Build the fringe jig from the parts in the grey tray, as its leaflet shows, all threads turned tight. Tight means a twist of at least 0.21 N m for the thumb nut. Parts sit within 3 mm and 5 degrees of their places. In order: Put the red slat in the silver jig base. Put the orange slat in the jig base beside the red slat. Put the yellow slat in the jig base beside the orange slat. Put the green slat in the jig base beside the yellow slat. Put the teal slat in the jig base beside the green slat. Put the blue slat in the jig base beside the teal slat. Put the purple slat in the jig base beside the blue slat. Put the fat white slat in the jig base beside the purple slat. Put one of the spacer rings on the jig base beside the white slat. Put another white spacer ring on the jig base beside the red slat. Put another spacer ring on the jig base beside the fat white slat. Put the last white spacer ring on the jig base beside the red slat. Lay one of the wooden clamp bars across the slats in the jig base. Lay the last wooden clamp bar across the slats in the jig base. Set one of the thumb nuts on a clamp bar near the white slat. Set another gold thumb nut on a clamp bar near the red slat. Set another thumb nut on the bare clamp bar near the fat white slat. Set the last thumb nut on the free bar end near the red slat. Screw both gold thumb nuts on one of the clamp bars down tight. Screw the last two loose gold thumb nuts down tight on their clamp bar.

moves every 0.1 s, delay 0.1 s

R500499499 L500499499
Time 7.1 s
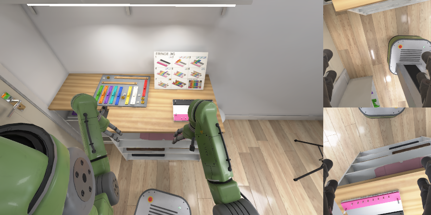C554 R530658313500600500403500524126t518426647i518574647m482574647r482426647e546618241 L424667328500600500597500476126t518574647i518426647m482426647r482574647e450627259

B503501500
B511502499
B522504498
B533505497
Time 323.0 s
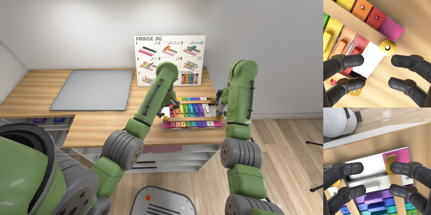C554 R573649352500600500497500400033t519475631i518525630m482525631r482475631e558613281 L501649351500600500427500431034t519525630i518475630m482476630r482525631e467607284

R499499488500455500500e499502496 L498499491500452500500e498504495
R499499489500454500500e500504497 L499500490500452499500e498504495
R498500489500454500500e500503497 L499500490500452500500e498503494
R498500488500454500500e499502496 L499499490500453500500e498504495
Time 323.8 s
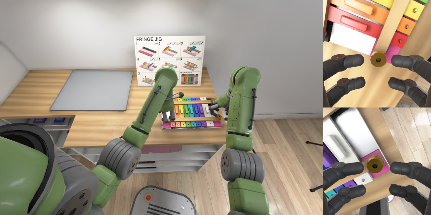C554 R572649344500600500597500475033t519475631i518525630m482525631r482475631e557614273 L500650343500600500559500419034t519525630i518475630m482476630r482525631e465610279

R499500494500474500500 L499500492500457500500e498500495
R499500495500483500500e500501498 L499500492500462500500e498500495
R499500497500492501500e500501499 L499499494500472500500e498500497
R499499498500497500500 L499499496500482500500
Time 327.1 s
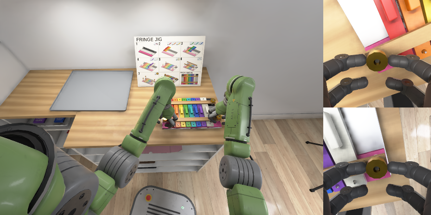C554 R571658342500600500597500477024t519481632i518520632m482518631r482480631e556618270 L499659340500600500589500455026t519521631i518478631m482480630r482520631e463616275

R498500500500514500500r500505500 L498500500500514500500t500495497i500510496m500509496r500491496
R496500501500524500500t500501498i500494497m500496498r500503498e499500503 L497500501500524500500t500496499i500507498m500506498r500494498
R495499502500534500500t500506497i500489495m500494496r500505496e499500502 L496499503500535500500t500495498i500509497m500505498r500495498
R494499503500546500500t500508497i500487494m500491495r500507495e498501504 L495500505500546500500t500494498i500509497m500504499r500496499e501502504
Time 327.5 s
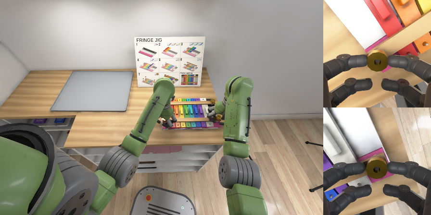C554 R570659343500600500584500446023t519480629i518519630m482514629r482485629e555618270 L498659341500600499569500428022t519520630i518481629m482488627r482512627e463617276

R493499505500555500500e498502506 L495500506500555500500t500495498i500508497m500502500r500498500e500498505
R494498507500560500500t500507498i500487495m500494498r500506498e499500507 L497499508500559500500i500508497m500502500r500498500e501496506
R495499508500561499500e499500508 L498500509501561500500i500509496e503499508
R498499509500560499500r500502500 L500500508501560500500t499492497i500512496m500504499r500496499
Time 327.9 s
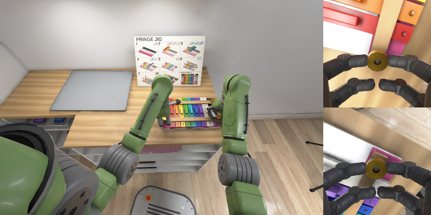C554 R568658346500600500518500402021t519481630i518518631m482506626r482492626e555617273 L497658345500600500495500400021t519519630i518482629m482490626r482510627e464616278

R500499509500560500500e501500509 L502500508500560500500e504501509
R502499509501560500500e501497506 L504500507500560500500e505500510
R504499508500561500500i500488494m500500501r500500501e501496504 L506500506500561500500e505501509
R506499507500561500500t499505498i500489495m500501501r500499501e502496505 L507500505500561500500e506502508
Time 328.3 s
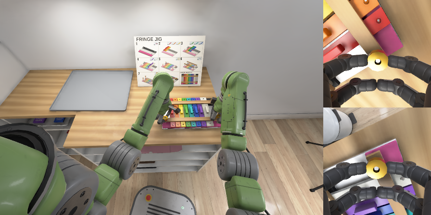C554 R569658350500600500437500422020t519481630i518518631m482506626r482492626e556617277 L499658348500600500421500439021t518519630i518482630m482493626r482507626e465616282

R507500505500561500500t499504498i500490496m500502501r500498501e502496504 L508500503500560500500e505502507
R508499503500560499500i500491496m500503501r500498501 L509500501500560500500t501492497i500511495m500500501r500500501
R509499502500560500500t500503499i500492497r500497501e502501504 L509500499500561500500t501493498i500510496m500499501e504501503
R510500500500561500500e503499503 L509500497500561500500r500501501e503499500
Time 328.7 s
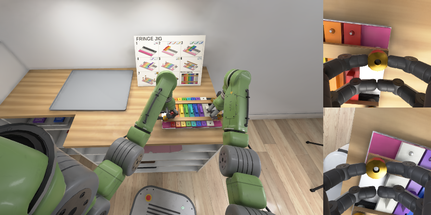C554 R572658351500600500400500498021t518481630i518518631m482509628r482490628e557616278 L502658349500600500402500521021t519519630i518482630m482493627r482508627e468617284

R510500497500561500500t501504498r500499500e503497501 L508501495500560500500t500494498m500498501e502499499
R509500495500560500500t500505498i500490496m500499500r500501500e503498500 L507501494500560499500i500508497m500498501r500502501e502502498
R508500494500560500500t500506497i500489495m500498499r500503499 L506501492500560499500t500495498m500497501r500503501e500501496
R506500492500561500500i500488494m500497498r500504498e502504499 L504501491500560500500i500508497e499501494
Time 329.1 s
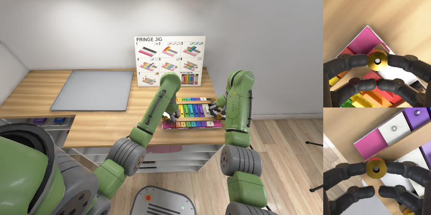C554 R576658350500600500433500575021t518481630i518518631m482508628r482490628e559616278 L506658347500600500452500588021t519519631i518482630m482491628r482509628e468617283

R505499491500561500500e502507495 L502501490500561500500e498499493
R503499490500560500500m500499499r500501499e500505493 L500500490500561500500t500494498i500510496m500501499r500499499e497500493
R501500489500560500500i500489495e499504493 L498500490500561500500t500493497i500512494m500503498r500497498e496502492
R498500489500560500500e498502493 L496500491500560500500i500513494m500504498r500496498e496504493
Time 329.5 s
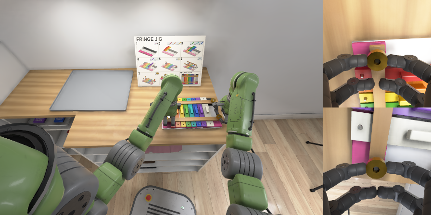C554 R577658346500600500514500599021t518481630i518518631m482507626r482492626e559619275 L506658343500600500536500593021t519518631i518481630m482490627r482510627e467617279

R496500490500561500500i500490496m500501501r500499501e498503492 L494501492500560500500e496506494
R494500491500561500500t500505498e498501496 L492501493500560500500e496510496
R493499493500556500500r500498501 L492500495500557500500i500512495
R495500495500536500500t500504498i499491496m500501501 L494500497499537500500m500500501r500501501
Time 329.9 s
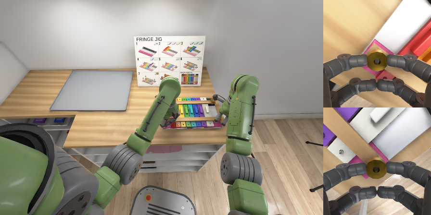C554 R575658343500600500583500555021t518481630i518518631m482508627r482491627e558620272 L503658340500600501593500536021t519518631i518481630m482493626r482507626e466620277

R497500497500514500500i499491496m500502501r500498501 L497500499499515500500t499494498i500511496m500499501
R499500498i499492496 Lt499495498i500510496r500502501
Ri499491496e500504504 Li500509496m500498501
Ri499491496m500499500 Lt500496498m500498501r500502501
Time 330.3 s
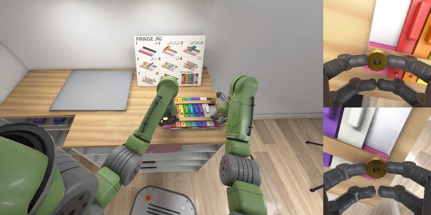C554 R574658343500600500590500544021t518481630i518518631m482509628r482489628e557621272 L502658340500600500597500523021t518518631i518481630m482492627r482509627e465620277

Rt500505498i499490495r500501499 Li500509497m500498501
Rt500504498i499492496m500499499 L500500499500499500500t500497499i500507498
R499500499500498500500t500501500i500497499m500501500r500501500 L500500499500498500500t500499500i500502500m500501500r500499500
R500500499500495500500t500499500i500501500r500499501 L501500499500495500500t500501500i500499500m500501499r500500499
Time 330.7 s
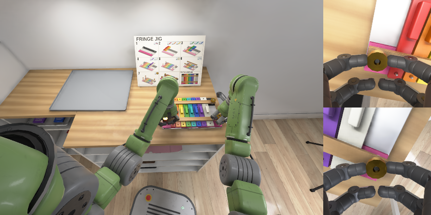C554 R575658343500600500590500544021t518481630i518518631m482508627r482490627e557621272 L502658340500600500597500523021t518519631i518481631m482490628r482510628e466620277

R501500500500484500500t500498500i500501500m500503501r500498501 L502501500500484500500t500501500m500499500r500501500
R503500501500471500500t500498500i500502500m500503501r500497501 L504501501500471500500t500502500i500499500m500498500r500502500
R504499503500457500500t500497500i500502500m500504500r500496500 L505500503500455499500t500502500i500498500m500497500r500503500
R505499506500447500500t500496500i500504500m500505500r500495500 L506499504500444499500t500504500i500496500m500493501r500507501
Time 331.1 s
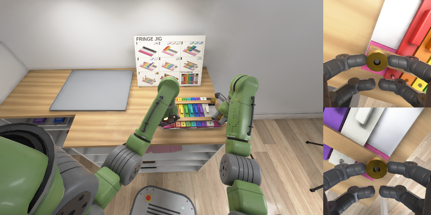C554 R575658343500600500573500568026t518478630i518521632m482511628r482488628e558619272 L504658341500600500587500550026t518521631i518479631m482490628r482511628e466618278

R504499507500442500500 L506499506500439500500t500502500i500496500m500491502r500509502
R502499508500441500500t500499500m500504501r500495501 L504499508500438500500t500500499i500498499m500492502r500508502
R500499508500441500500t500502500i500499499m500506501r500495501 L502499509500438500500t500499500i500501500m500494502
R498499508500442500500m500506502r500496502 L500499509501438500500t500499500i500503500r500503502
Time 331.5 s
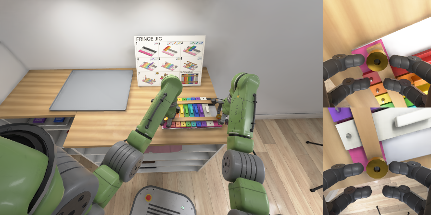C554 R577658347500600500500500600032t518475630i518524632m482516628r482483629e559615275 L506658344500600500517500598031t518523631i518475631m482481629r482519629e467612280

R496499508500442500500t500502500r500497502 L497499508501438500500t500499500r500502501e501493506
R494499507501441500500e499493504 L495499508500438500500e501496506
R493498506501441500500t500501500i500499500e499499502 L493499507500438500500e500496505
R492499504500441500500m500501501r500499500e500502503 L492500505500438500500e499498504
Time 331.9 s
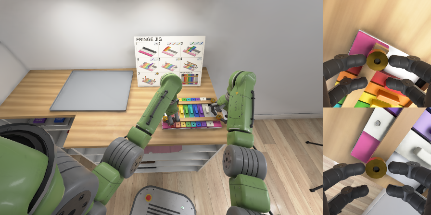C554 R575659350500600500425500567029t518478630i518522631m482521630r482479631e558613277 L505659348500600500434500576028t518522631i518478631m482479630r482521631e467610282

R491499502500442500500 L491499503500438500500e498500502
R491499500500442500500e498496500 L490500501500438500500e497501500
R490499498500441500500e498499500 L490499499500438500500e496501499
R491500496500441500500e498503500 L490500497500438500500e496504497
